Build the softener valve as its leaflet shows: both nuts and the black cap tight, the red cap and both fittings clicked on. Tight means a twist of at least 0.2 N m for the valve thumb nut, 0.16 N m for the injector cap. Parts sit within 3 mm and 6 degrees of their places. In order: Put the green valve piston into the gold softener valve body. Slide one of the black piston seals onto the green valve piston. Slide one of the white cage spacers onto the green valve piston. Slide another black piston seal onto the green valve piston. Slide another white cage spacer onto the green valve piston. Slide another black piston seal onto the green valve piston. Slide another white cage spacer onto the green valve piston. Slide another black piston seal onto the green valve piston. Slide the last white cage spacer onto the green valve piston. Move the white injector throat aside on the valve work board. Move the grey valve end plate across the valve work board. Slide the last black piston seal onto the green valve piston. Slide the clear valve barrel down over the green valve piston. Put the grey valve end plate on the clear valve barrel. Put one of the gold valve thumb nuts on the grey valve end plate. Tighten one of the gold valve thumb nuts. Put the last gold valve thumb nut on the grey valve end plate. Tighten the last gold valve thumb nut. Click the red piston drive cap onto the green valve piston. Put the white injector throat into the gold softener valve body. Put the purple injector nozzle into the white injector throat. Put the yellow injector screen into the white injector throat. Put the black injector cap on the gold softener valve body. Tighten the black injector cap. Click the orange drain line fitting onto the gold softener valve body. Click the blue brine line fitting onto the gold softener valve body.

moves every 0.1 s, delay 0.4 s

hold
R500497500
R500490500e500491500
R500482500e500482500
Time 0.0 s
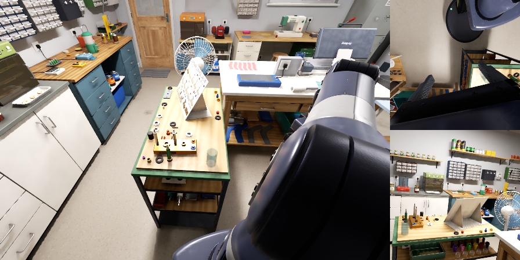C542 R574593327500600500404500472110e522526260

R500479500e500478500
R500481500e500479500
R500486500e500484500
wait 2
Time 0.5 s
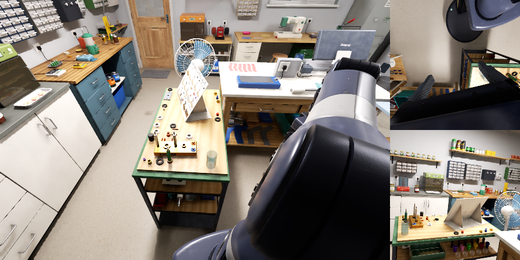C542 R574592327500600500404500472110e522526260

hold
hold
R489496504500499500460
R476493509500498500460
R463495513500497500460
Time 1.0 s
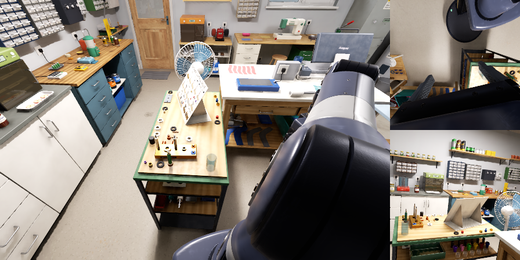C542 R574592327500600500404500472110e522526260

R456501516500496501460
R454504517500496501460
R453503517500496500468
R452503517500496500500
R452504517500497501500
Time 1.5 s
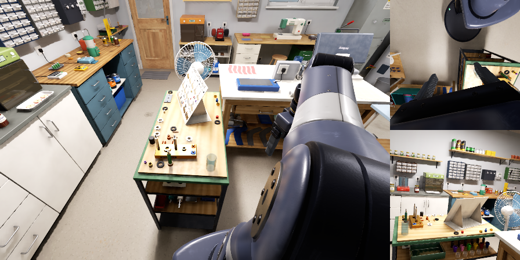C542 R559591332500600500405500468082e523526256

R454504517501497501500
R453503517501496501500
R452503518500496501500
R453504518500496501500
R453504518500496501500
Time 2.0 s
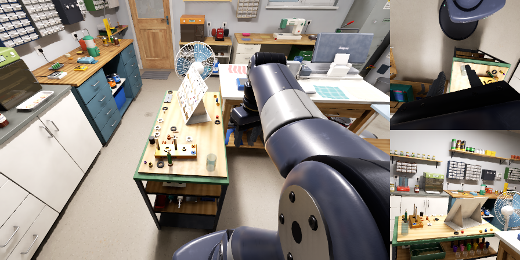C542 R532593341501600500408501462050e528526257

R453503517500496501500
R453503517500496501500
R452503518500496501500
R453504518500496501500
R452504517501496501500
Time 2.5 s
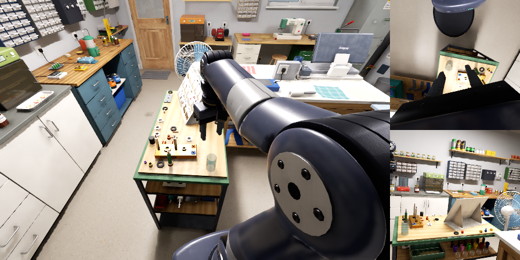C542 R506595350501600500411501455050e528525269

R453503517501497501500
R452503517500496501500
R453504517500496501500
R452504518500496501500
R453503518500496501500
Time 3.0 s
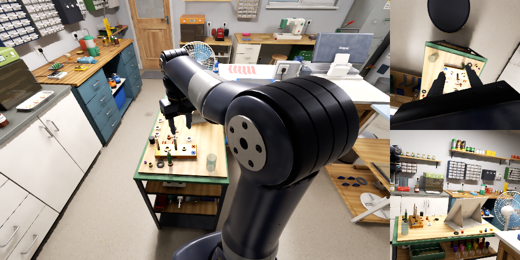C542 R479597359501600500414501448050e519527285

R454503517500496501500
R453503517501496500500
R455503516501497500500
R461503513500497501500
R472502510500497501500
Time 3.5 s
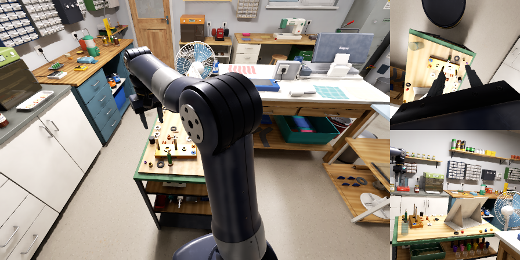C542 R452599367500600499419500442050e504535301

R485500506
hold
R502499499
hold
hold
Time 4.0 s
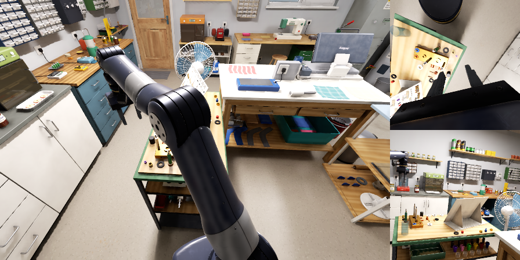C542 R433600373500600500422500438050e490546311

hold
R502498499
R503498499
hold
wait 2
B500502499
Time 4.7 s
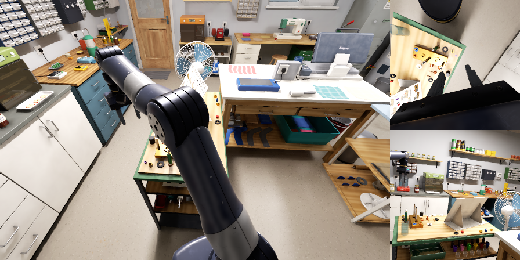C542 R433600373500600500422500438050e491545310

B501508497
B503516494
B505524490
B506533487
B507539485
B509546482
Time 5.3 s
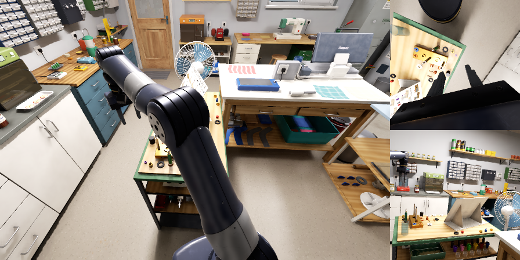C542 R433600373500600500422500438050e489545310

B510552479
B511558477
B512562475
B513565474
B513566474
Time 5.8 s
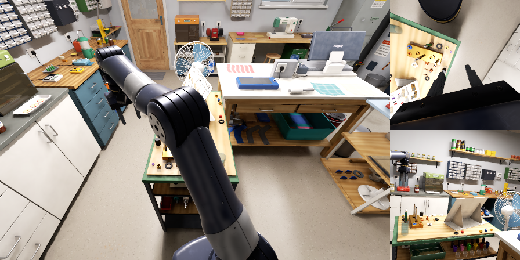C542 R433600373500600500422500438050e488545310

B513567473
B514568473
B514566474
B513564474
B512562475
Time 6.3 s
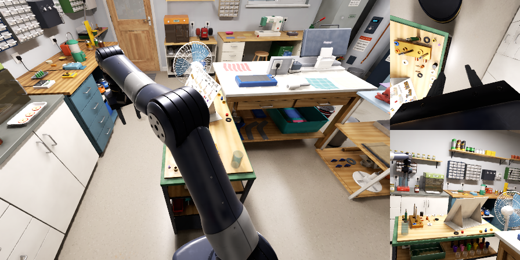C542 R433600373500600500422500438050e487545311

B511557477
B510553479
B509546482
B507540484
B506534487
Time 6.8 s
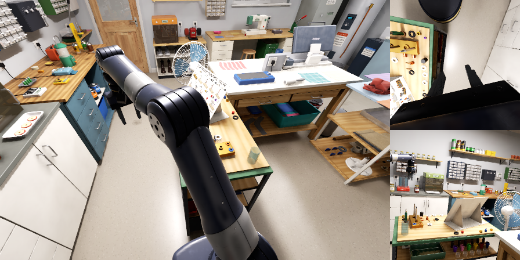C542 R434600373500600500422500438050e488545311

B505525490
B503517493
B501508496
B500503497
B500505494
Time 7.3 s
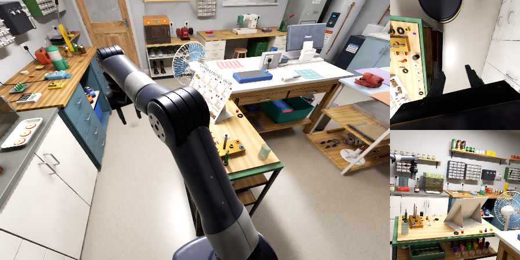C542 R434600374500600500422500438050e490545311

B500510487
B501515480
B501519473
B501524466
B501529460
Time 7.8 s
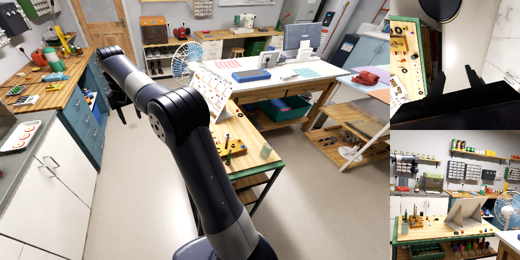C542 R433600373500600500422500438050e490545310

B501533455
B501536450
B502540444
B503544439
B503547435
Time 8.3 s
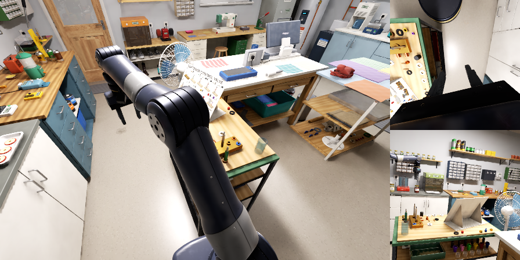C542 R433600373500600500422500438050e490545311

B503550430
B503553426
B504556423
B504557422
B505559418
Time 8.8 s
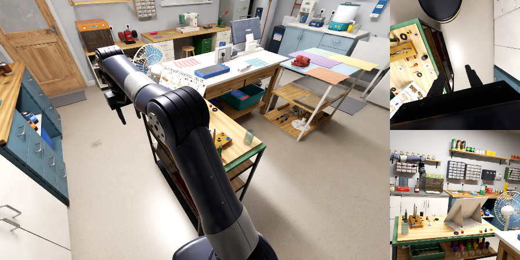C542 R433600373500600500422500438050e489545311

B505559417
B504559418
B504560416
B505560417
B505559419
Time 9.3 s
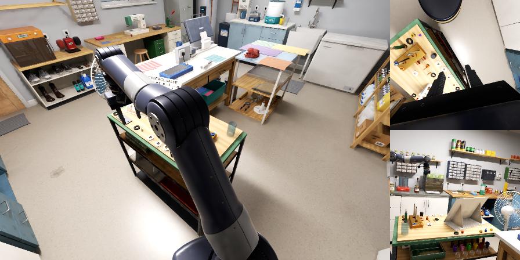C542 R434600374500600500422500438050e490545311

B504559418
B504556421
B504553425
B504553426
B503550431
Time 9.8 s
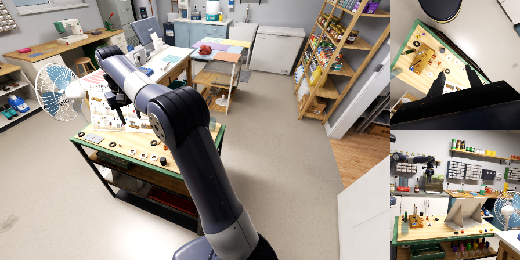C542 R433600373500600500422500438050e489545311

B502546436
B502543439
B502541444
B502538449
B502533455
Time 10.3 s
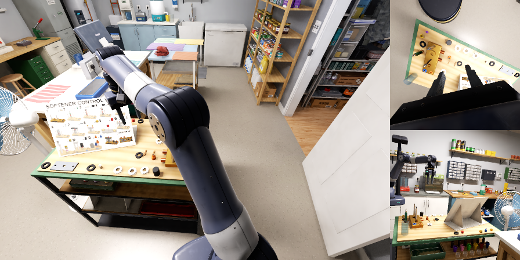C542 R434600373500600500422500438050e490545311

B501528461
B501524466
B501519473
B500515479
B500510486
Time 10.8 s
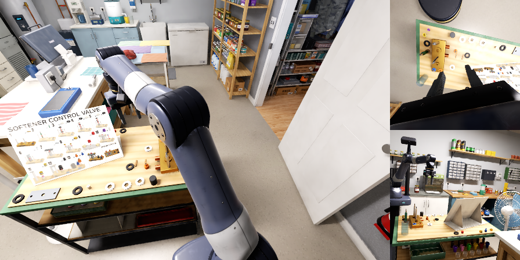C542 R434600373500600500422500438050e490545311

B500505493
B501505498
B503514500
B505527501
B507540501
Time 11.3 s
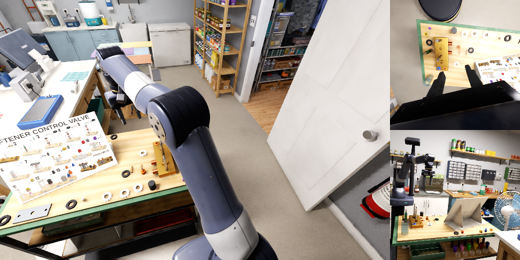C542 R434600374500600500422500438050e491545311

B510549500
B511555499
B512559500
B511557500
B511554500
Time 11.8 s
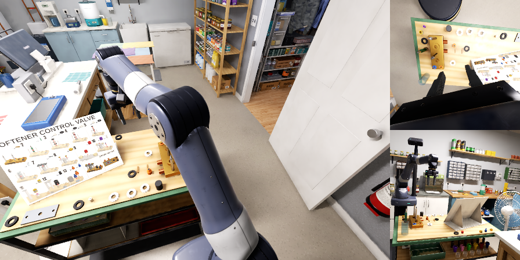C542 R433600373500600500422500438050e487545310

B509546500
B507536500
B504523500
B502510500
hold
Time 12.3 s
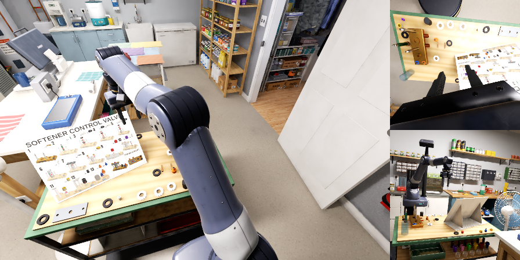C542 R434600373500600500422500438050e489545310

hold
hold
hold
hold
hold
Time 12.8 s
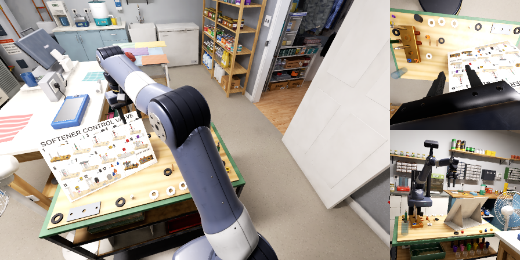C542 R434600374500600500422500438050e491545310

R514501502500502500487
R527505505500505500500
R539512507500507500500
R545521508500508500500
R547525508500508500500
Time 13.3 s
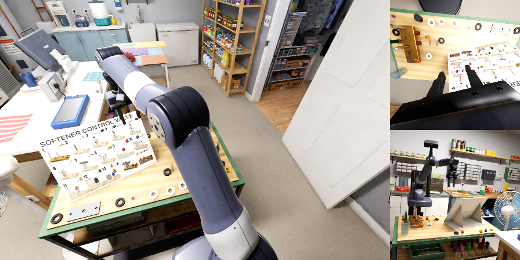C542 R434600373500600500422500438050e492545310

R546524508500508500500
R547524509500509500500
R546524509500509500500
R547525509501508500500
R546524509501508500500
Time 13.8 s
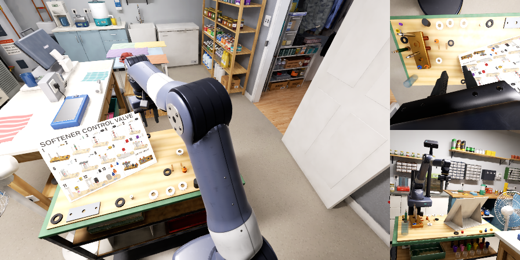C542 R456611379500600500414500449037e503539309

R546524509500509500500
R546525509500509499500
R545525509500508499500
R547525509500508500500
R547524509500508500500
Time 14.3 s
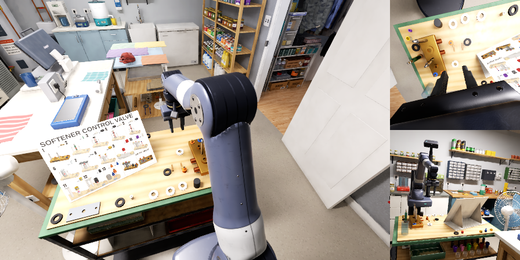C542 R481624385499600500406499465037e512538311

R545524508501508499500
R546525509501509499500
R544524509500508500500
R537522507500507500500
R528518505500505500500
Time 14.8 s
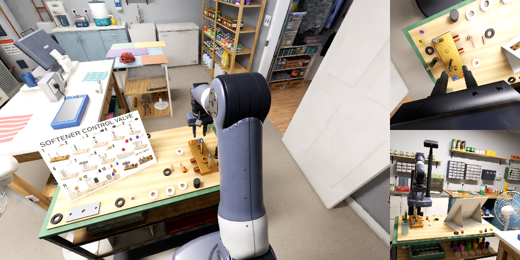C542 R506639391500600500402500480037e521541318

R514509502
R505503500501501499500
hold
R500499499500500500500
hold
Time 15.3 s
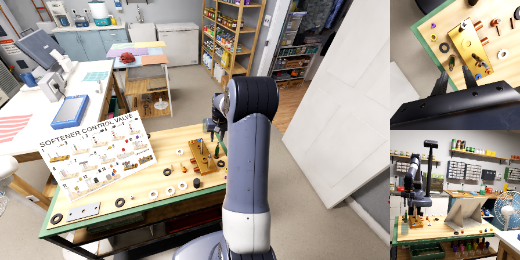C542 R525651395499600499400499492037e528545325

hold
hold
hold
R499499499
hold
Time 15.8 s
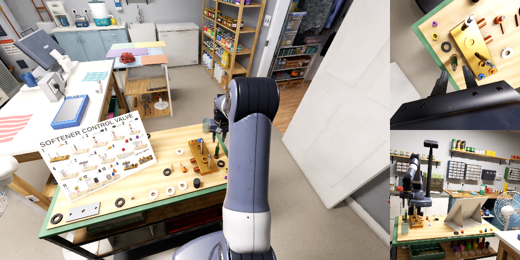C542 R526651395500600500400500493037e528545325

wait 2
R502513500
R503526500
R502532499
R501532499
R501527499
R501521499
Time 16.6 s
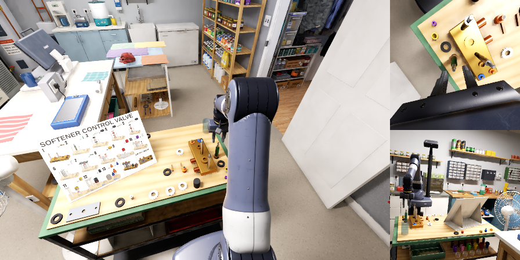C542 R526655396500600500400500493037e528548327

R500511499
hold
hold
R501499499500500500463
hold
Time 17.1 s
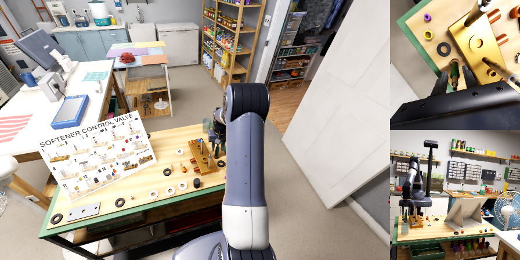C542 R526670395500600500400500493037e528553333

hold
hold
hold
hold
hold
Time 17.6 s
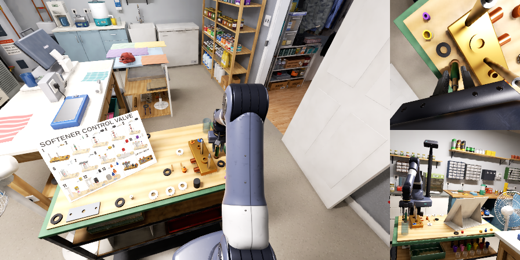C542 R526670395500600500400500493021e528553333

hold
R500486499
R498472498
R490467493
R481471486
R472482479
R467493476
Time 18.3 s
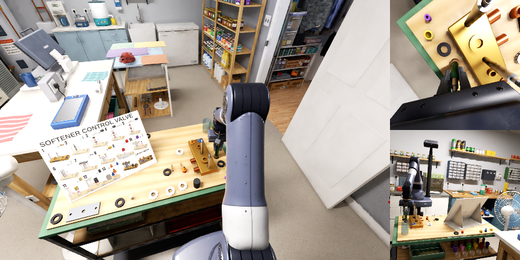C542 R526664395500600500400500493019e528550330

R470499478
R479501484
R489501492
R497500497
hold
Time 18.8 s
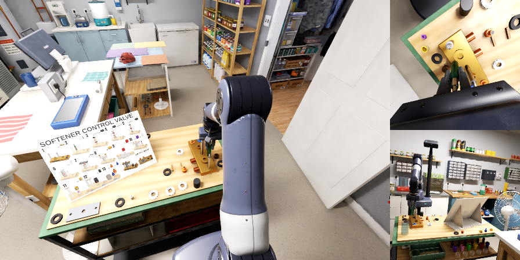C542 R512656385500600500400500493019e521543321

hold
R502507500
R503514501
R502511500
hold
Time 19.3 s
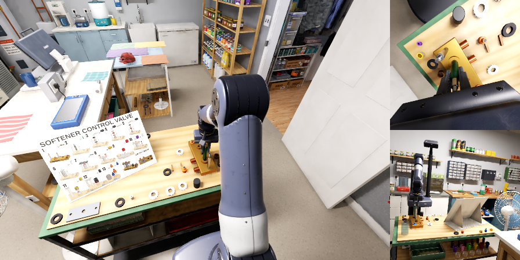C542 R509657383500600500400500493019e520542320

R501499499
hold
hold
hold
R500504499
R500507499
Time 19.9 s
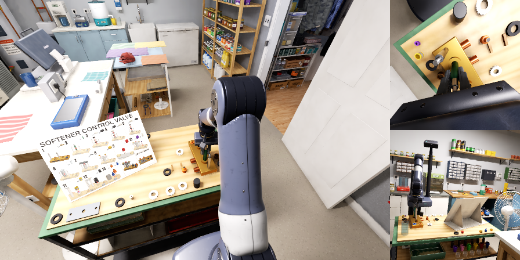C542 R510661383500600500400500493019e520544322

hold
R501501499
hold
hold
R500501500500500500515
